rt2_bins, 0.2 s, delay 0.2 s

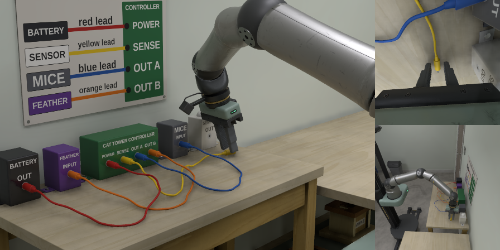R 678 -260 24, -6 -29 -95, 98 -20 0, 26. Base. Camera -251 847 419, 68 -70 -23, -72 -70 0

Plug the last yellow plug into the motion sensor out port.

0 128 128 127 128 128 128 195 128 128 128
